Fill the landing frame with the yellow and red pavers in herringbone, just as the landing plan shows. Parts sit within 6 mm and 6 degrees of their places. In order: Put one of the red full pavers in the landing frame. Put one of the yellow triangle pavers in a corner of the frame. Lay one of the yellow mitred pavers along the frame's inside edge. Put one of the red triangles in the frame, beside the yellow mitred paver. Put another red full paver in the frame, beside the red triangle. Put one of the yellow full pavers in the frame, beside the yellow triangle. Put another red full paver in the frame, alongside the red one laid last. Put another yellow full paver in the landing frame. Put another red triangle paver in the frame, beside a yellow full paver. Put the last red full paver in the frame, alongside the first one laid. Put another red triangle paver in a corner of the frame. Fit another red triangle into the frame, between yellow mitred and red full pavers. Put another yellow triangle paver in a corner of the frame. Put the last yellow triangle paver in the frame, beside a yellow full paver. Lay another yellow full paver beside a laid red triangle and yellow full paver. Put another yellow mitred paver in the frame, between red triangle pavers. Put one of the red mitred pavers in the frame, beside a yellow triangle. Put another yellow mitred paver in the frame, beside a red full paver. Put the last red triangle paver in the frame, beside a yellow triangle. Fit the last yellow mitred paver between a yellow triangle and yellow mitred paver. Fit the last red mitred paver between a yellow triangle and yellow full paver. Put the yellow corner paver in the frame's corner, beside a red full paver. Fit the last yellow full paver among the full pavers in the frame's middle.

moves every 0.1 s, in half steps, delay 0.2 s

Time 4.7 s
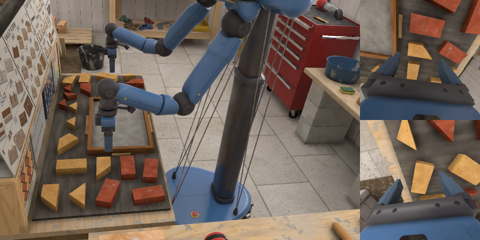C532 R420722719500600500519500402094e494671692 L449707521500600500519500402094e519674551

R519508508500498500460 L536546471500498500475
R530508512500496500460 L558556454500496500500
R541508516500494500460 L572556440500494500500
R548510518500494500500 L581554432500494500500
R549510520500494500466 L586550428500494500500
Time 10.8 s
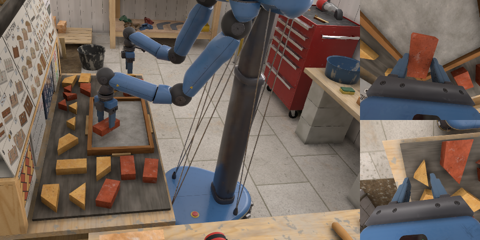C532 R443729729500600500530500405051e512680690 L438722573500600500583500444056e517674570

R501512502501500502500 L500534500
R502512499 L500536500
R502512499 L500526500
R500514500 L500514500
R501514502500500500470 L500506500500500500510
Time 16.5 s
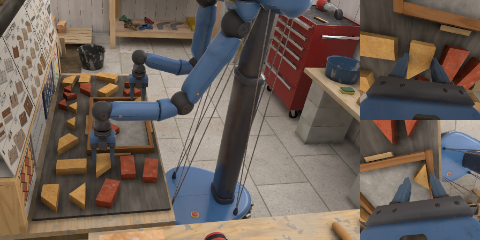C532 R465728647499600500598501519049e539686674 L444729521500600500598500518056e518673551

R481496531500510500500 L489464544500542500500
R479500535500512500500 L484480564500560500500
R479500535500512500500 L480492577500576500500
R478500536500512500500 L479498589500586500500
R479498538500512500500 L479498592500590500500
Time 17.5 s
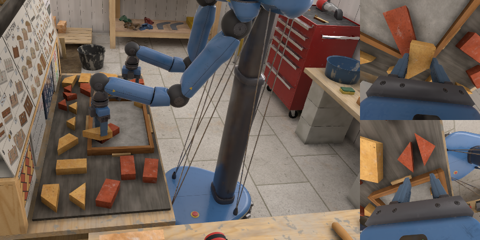C532 R454726665500600499600500499049e532685674 L434720559500600499544499410056e514673564

R479500535500512500500 L477496590501590502500
R479502532500510500500 L482498583501582502500
R484508528500508500500 L484498572501570502500
R488512520501506502500 L487502551500552500500
R494514512501504502500 L492506532500532500500
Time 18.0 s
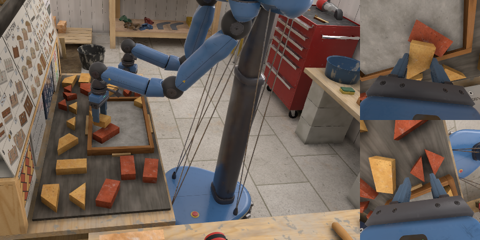C532 R448726675500600499599500488049e526685674 L428720584500600500464500407056e508669574

L497504515501516502500
R501500502500502500500
hold
L502498499
R502502499
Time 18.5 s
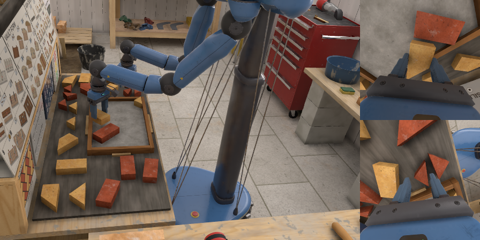C532 R446729677500600500599500485049e525684675 L427722590500600500444500417056e506667578

R500506500 L502502499
R500510500 L502508499500498497500
R500510500 L502522499
R502512499 L500534500
R502512499 L502536499
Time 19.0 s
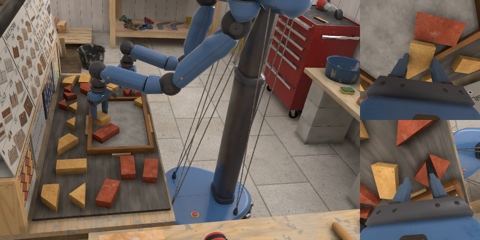C532 R446730677500600500599500485049e525684675 L427723590501600500445501417056e505667577

R503512500 L500526497
R501514502 L500514497
R500514500500500500472 L500508497498500501510
R500508500 L500502500
L501500502500500500500
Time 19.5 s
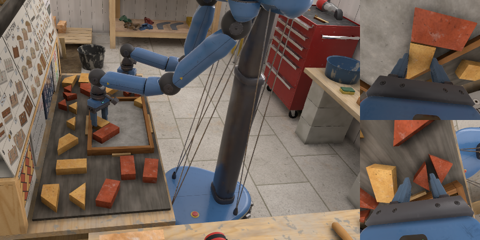C532 R446734677500600500599500485049e526685675 L427731589501600500445501417056e505666577

hold
hold
hold
hold
hold
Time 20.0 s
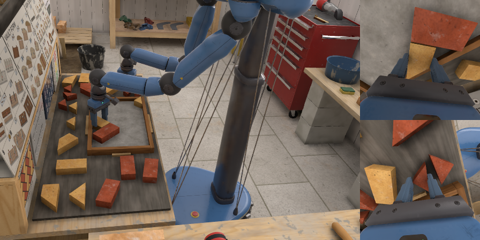C532 R446735677500600500599500485038e526685675 L427732589500600500445500417056e505666577

R500496500 L502496499
R500478500 L502486499
R500458500 L502476496
R499448496500504500500 L505474481500506500500
R498448491502512499500 L511478460500514500500
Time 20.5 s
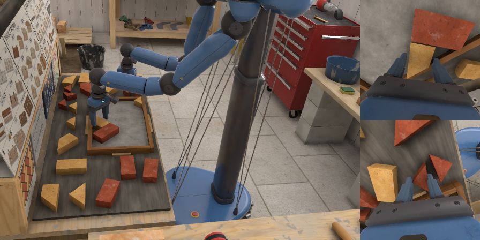C532 R446732677500600500599500485038e526685675 L427730589501600500445500417066e505667577

R493456482502524499500 L517488435500520500500
R486466470500538500500 L522496416500524500500
R479480458500556500500 L525500406500528500500
R474494449500570500500 L526500402500530500500
R472498443500578500500 L528500401500530500500
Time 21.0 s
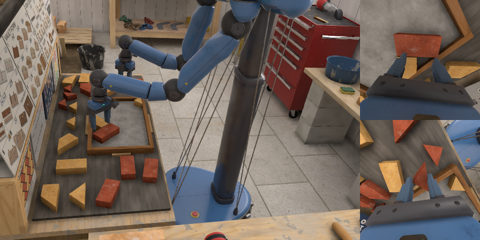C532 R444720672500600500592501461038e522684674 L431726573500600500431500428066e510670571

R472498440498582501500 L527500399500532500500
R472500440498584501500 L527500399499532498500
R471500439498584501500 L526500402497530500500
R471498439498584501500 L526500402498530501500
R472498440500584500500 L528500401500530500500
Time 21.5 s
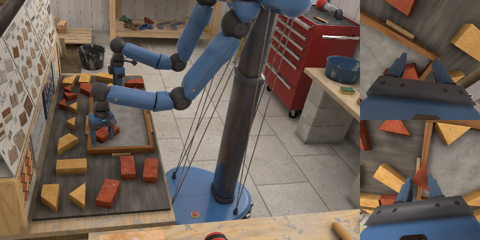C532 R436720655500600501539501408038e513682670 L439726545501600500413501451066e516674561

R471498439500584500500 L527500399499530498500
R471498439498584501500 L525500400499532498500
R470498440498584501500 L526498402498532501500
R470498440498584501500 L528498401498530501500
R472498440498584501500 L527498399500530500500
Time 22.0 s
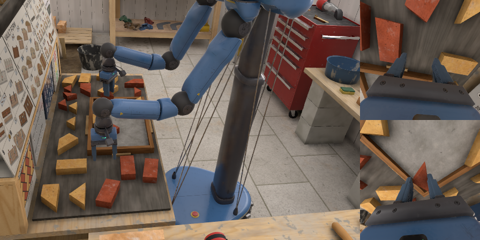C532 R428720638500600501460501408038e504677663 L446726517501600500402501480066e518673551

R472498440498582501500 L525500403500530500500
R475498446500576500500 L524504412498528501500
R478498453500566500500 L521508424498524501500
R485504466498546501500 L516510446499516498500
R491508479498530501500 L509512467499510498500
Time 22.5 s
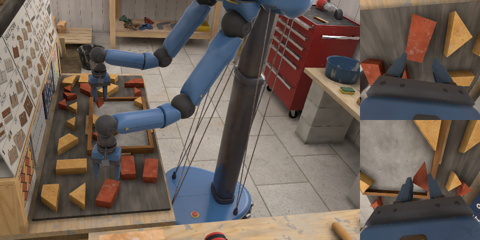C532 R420720622501600501408501462038e494670654 L453727491500600500400500508066e518670539

R497506493500516500500 L505506483498506501500
R499500498 L502500496
hold
hold
hold
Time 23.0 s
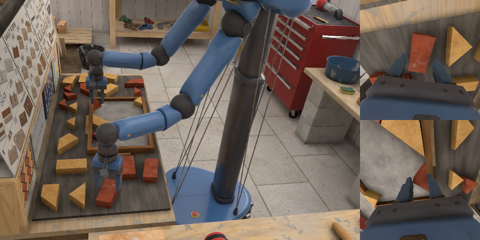C532 R418722618500600500402500481038e491667651 L455729484500600500401500515066e518667534

L500500500
R501502502 L500502500
R501506502 L500508500
R500516500 L500510500
R502532499 L500512500
R500538497 L500512500
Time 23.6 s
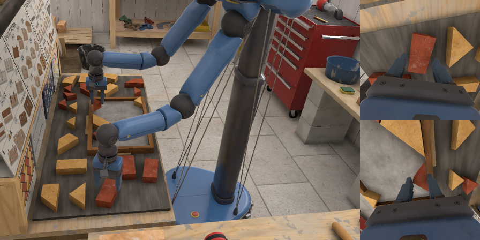C532 R418723618500600500402500481038e491667651 L455730484500600500401500515066e518667534

R497534497 L501512502
R497522497 L501512502
R499510498 L500514500
R500502500498500501511 L500512500500500500472
hold
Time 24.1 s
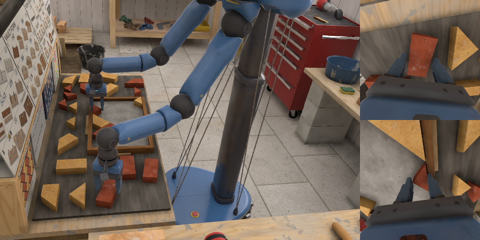C532 R418731617501600500402501481038e490667651 L455734484500600500401500515066e518667534

hold
hold
R500500500
hold
R500492500 L500488500
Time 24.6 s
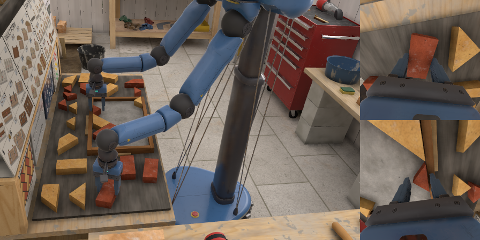C532 R418732617500600500402500481049e490667651 L455735484500600500401500515056e517667534

R500480500 L500468500
R500472510500496500520 L500448503
R501474530500490500500 L499440511500502500500
R500482554500484500500 L495446529
R498492574500476500500 L491456553500504500500
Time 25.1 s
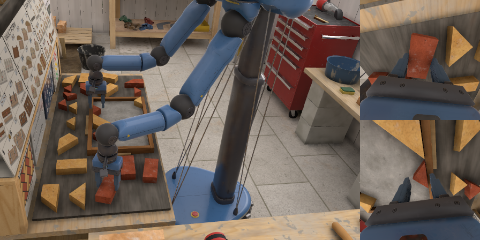C532 R418727619500600500402500479049e491667652 L455728484500600500401500515056e518667534

R495498586500472500500 L487472580500508500500
R495502593502470499500 L479486604500512500500
R495500596502468499500 L475496622500512500500
R498500597500468500500 L477498631500512500500
R498500597500468500500 L477498634502514499500
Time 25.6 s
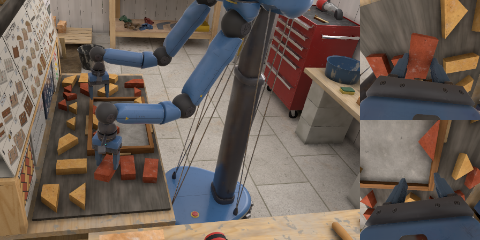C532 R416726641500600500411500455069e493671661 L451720505500600500402500522056e519672544

R497500595500468500500 L475498635502514499500
R495498596501468502500 L474498637500512500500
R495498596501468502500 L474498637500512500500
R495500596500468500500 L475496635501514502500
R495500596502468499500 L475496635501514502500
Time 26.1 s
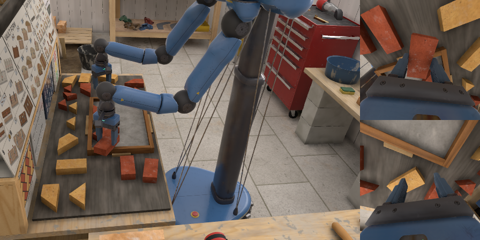C532 R415726668500600500429500429069e495674671 L444720543500600499406501534056e521676559

R495498593502468499500 L474496637502514499500
R495498593500468500500 L472496635502514499500
R495500596501468502500 L472496635501512502500
R497498595501468502500 L474496637501512502500
R497500589500470500500 L475496628500512500500
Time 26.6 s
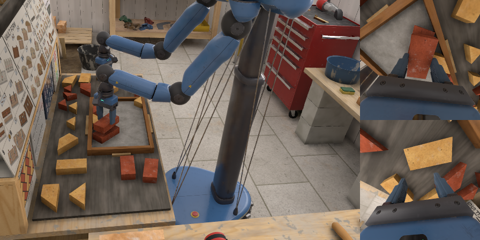C532 R414726695500600500454500411069e493672681 L436720581501600499411501546056e516674572

R497506579500474500500 L478496613501512502500
R497510564500478500500 L483498591501510502500
R498512542503484500500 L488504561
R500508523503492500500 L491504533501504502500
R501502507 L496500511
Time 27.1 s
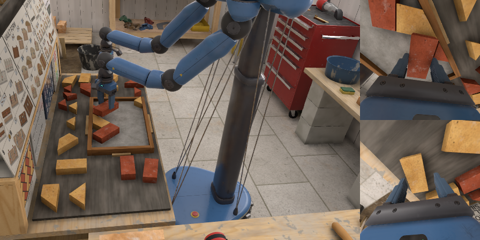C532 R412728716500600499478499402069e489668691 L431721612500600499416501555056e507666586

hold
hold
hold
hold
R501504502 L502502499
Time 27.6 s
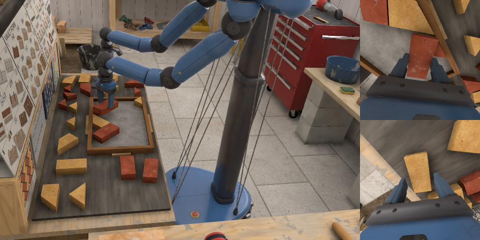C532 R412729718500600500480500402069e488667692 L430722614500600500417500556056e505665588

R501510502 L502508499500498500500
R502512499 L502522499
R502512499 L500532500
R503512500 L499528498
R501510502 L496514498
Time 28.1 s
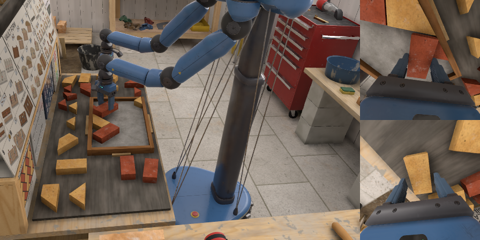C532 R412731718500600500480500402069e488667692 L430726614500600500417500555056e506665588

R500514500 L499506498
R500514500500500500470 L500504500500500500510
R502508499
hold
hold
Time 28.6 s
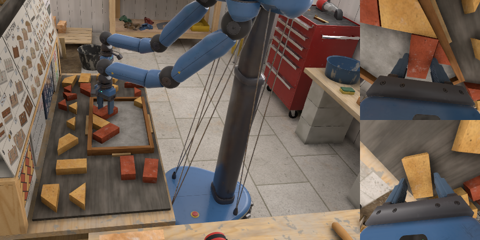C532 R412735718500600500480500402069e487667693 L429730614500600500417500555057e505664588

hold
hold
R501496502 L502498499
R501478502 L502486499
R502456499 L503476495
R502444493 L511480478500494500500
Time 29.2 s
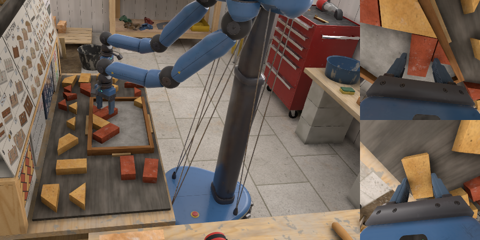C532 R413735718500600500480500402056e488667692 L429729614500600500417500555066e505664588

R509442485500502500500 L521490455500488500500
R518450468500504500500 L531496427500484500500
R527462447500506500500 L540498406500478500500
R539478427500510500500 L546500394500474500500
R550492412500514500500 L548500390500474500500
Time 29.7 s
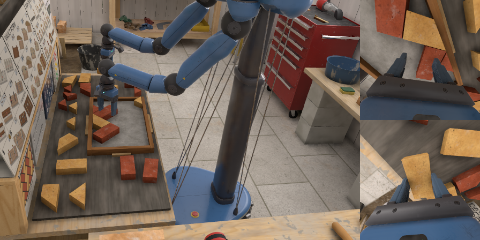C532 R415721713500600500478500402056e491669690 L434726602500600500411500547066e510669583

R555498399500514500500 L546500388499474498500
R559498394500514500500 L546500388499472498500
R560498393499516498500 L548500390500472500500
R559498391499516498500 L546500388500474500500
R557498392498516501500 L546500388499474498500
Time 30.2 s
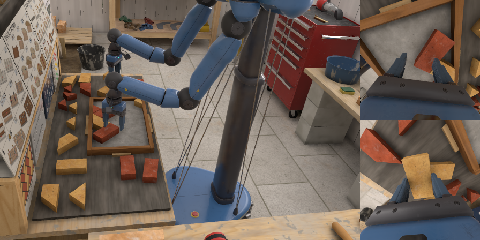C532 R430720687500600501465501406056e506679679 L447726571500600500402500522066e525679570

R557500392498516501500 L546500388499474498500
R557500392499514498500 L546500388499472498500
R559498394499514498500 L546500391499472498500
R553498403499514498500 L544504401500476500500
R545500418500512500500 L536510414498480501500
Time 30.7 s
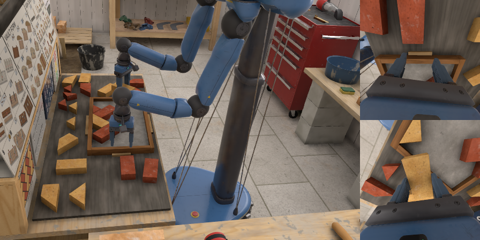C532 R446720657500600500452500412056e520683671 L460726540500600500400500495066e535682562

R531504439500508500500 L524512437497486500500
R520508461497506500500 L514514460499490498500
R509506482 L508508481
hold
R500498500 L500498500
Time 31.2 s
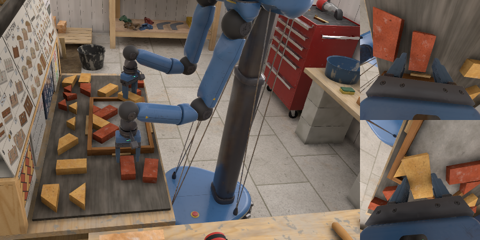C532 R456721640500600500444500417056e527684669 L468729522500600501402500480066e539682558

hold
hold
L500500500
hold
R502496499
hold
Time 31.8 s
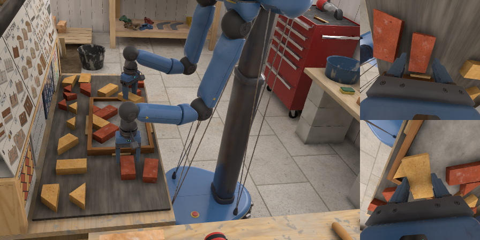C532 R456722640500600500444500417056e527685669 L468729522500600500402500481066e539682557

hold
R500496500
hold
R500500500 L500502500
R500504500 L500508500
R500514500 L500510500
R500530500 L503512500
R501532502 L503512500
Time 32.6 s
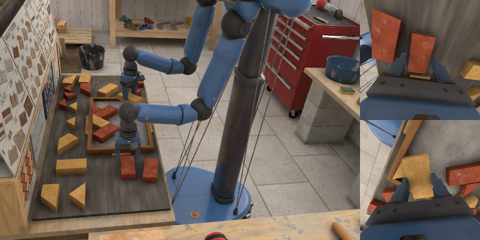C532 R455723639500600500444500417056e527685669 L468730522500600500402500481066e539682557

R503520503 L500512500
R501508504 L500512500
R503504503 L500514500
R501504502500500500510 L500512500500500500472
L503506500
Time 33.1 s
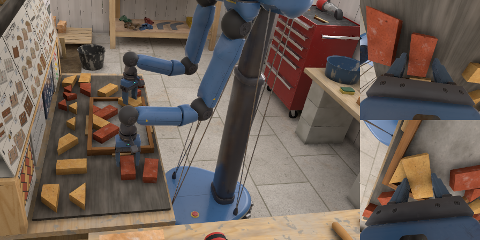C532 R456729640500600500444500417056e528685670 L468734522500600500402500481066e539682558

hold
L500500500
hold
hold
R502492499 L500488500
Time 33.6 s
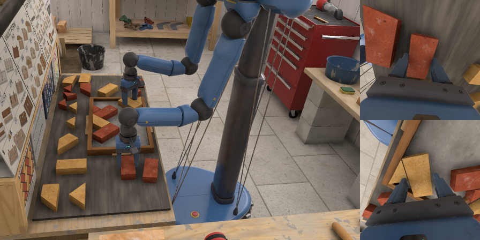C532 R456730640500600500444500417066e529685670 L468735522500600500402500481056e539682558

R500480500 L500468500
R497476505500506500500 L498450504
R488484514500516500500 L499442511498502501500
R479494525500526500500 L496444527500508500500
R470498537502536499500 L490456549500512500500
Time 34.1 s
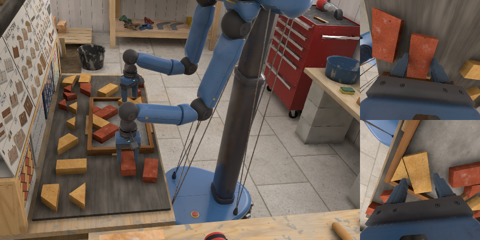C532 R455726641500600500441500419066e528685670 L468728522500600500402500481056e539682558

R463500543502544499500 L486472575500518500500
R459500545500548500500 L480488600500524500500
R459500548501550502500 L477496616500526500500
R459498548501550502500 L478496626502528499500
R459498548500550500500 L479496630502530499500
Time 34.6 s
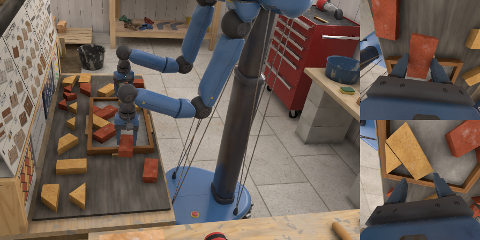C532 R446726650501600500417501444066e522684670 L465720539500600499400500495056e538683562

R458500547500550500500 L477498631501532502500
R458500547501550502500 L474498631501532502500
R458498547501550502500 L474498631502530499500
R458498547501550502500 L474496631503530500500
R459498545500548500500 L476496630501530502500
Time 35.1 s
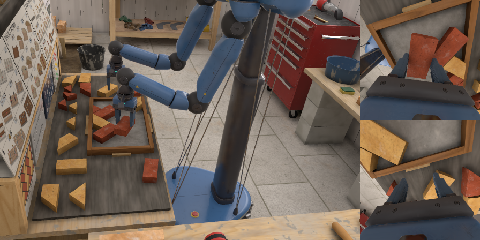C532 R433726665500600500400500495066e512681672 L457720578500600499404501527056e535682570

R463502543500546500500 L478496623500528500500
R466506540501542502500 L479496612500526500500
R472508533501532502500 L483500588501520502500
R483512521501522502500 L488506558503514500500
R492510512501514502500 L492506532503508500500
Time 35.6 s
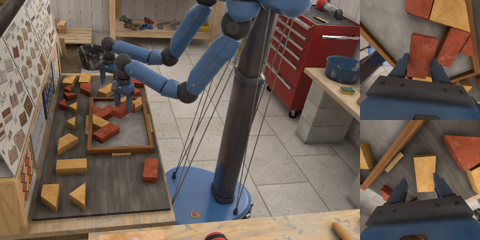C532 R422727677501600500407500538066e502677675 L451720611500600499414501551056e525677582

L497500512
hold
hold
hold
R500504500 L500500500
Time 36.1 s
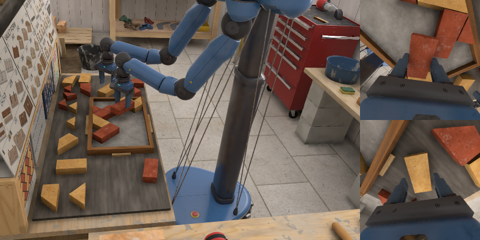C532 R420729679500600500411500546066e500676676 L450722618500600500417500556056e522675586

R500510500 L502508499
R502512499 L502522499
R502512499 L502534499
R502512499 L501528502
R500512500 L499514506
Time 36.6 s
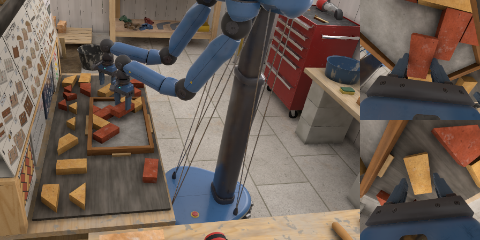C532 R420731679500600500411500546066e500676676 L450726617500600500417500556056e522676585

R503514500 L498504504
R503514500500500500472 L500504500498500501510
R500508500
L503498500
hold
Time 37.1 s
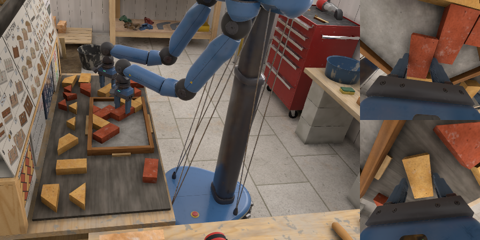C532 R421735679500600500411500546066e501677676 L450730618500600500417500556056e523676586

hold
L500500500
R502496499 L500498500
R503478500 L500486500
R502456499 L499474496
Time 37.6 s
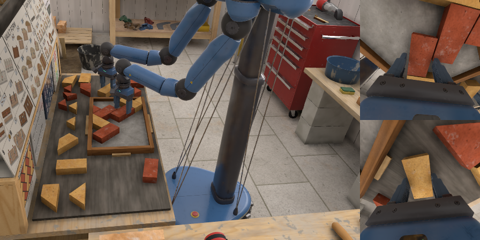C532 R420735679500600500411500546056e500676676 L450730618500600499417500556066e523676586

R502444493498496501500 L491476479500496500500
R507442484500492500500 L483484457500490500500
R518452468500484500500 L469492433500484500500
R527464450500474500500 L460498412500478500500
R539480427500462500500 L454498401500476500500
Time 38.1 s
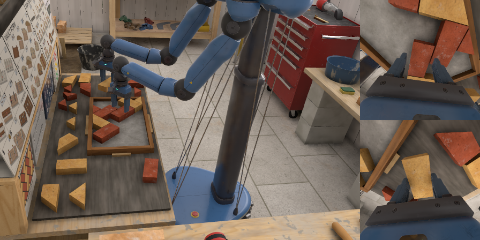C532 R422723676500600500409500541056e501677675 L447725611500600499414500551066e521675584

R547492408500454500500 L451498398500476500500
R555498397499448498500 L452498395500476500500
R557498392499444498500 L453498397500476500500
R559498391500444500500 L457498409498478501500
R559498391500444500500 L463498422498480501500
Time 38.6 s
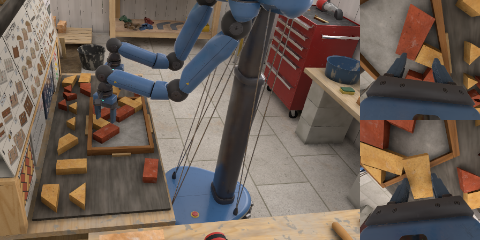C532 R434720653500600500400500500056e510680669 L433725583501600500405501530066e513672575

R559498391499444498500 L474498442498486501500
R557496392499444498500 L483498463498492501500
R559496391500442500500 L493500482500496500500
R557498392500444500500
R550498403499450498500
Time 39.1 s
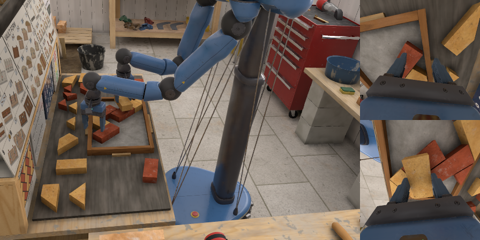C532 R451720623500600501415500448056e517682662 L425725566501600500401501516066e505667568

R543498417497456500500
R532502438497468500500
R523506461500480500500
R511504481500490500500
hold
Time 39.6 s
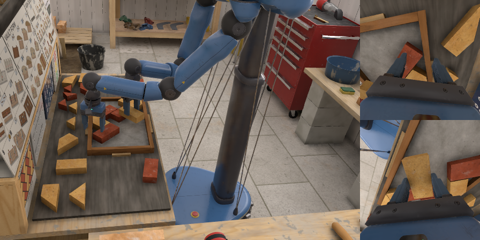C532 R463721600500600500442500418056e519681655 L425725566501600500401501516066e505667568

hold
hold
R500500500
R500506497
R502522499
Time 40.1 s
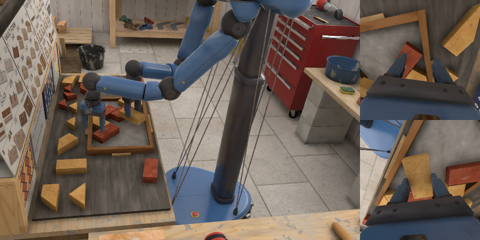C532 R464721599500600500444500417056e519681654 L425725566501600500401501516066e505667568

R501534502498500501500
R501536504
R501528504
R501514502
R501506502501500502510
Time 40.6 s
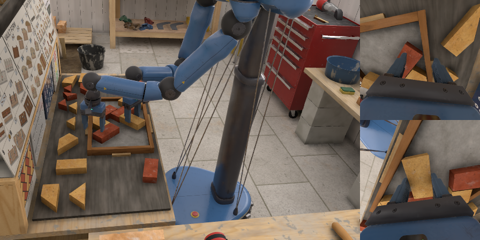C532 R464730599500600500444499417056e520681655 L425725566501600500401501516066e505667568

hold
hold
hold
R500498500 L500498500500498500500
R500486500 L500498500500486500500
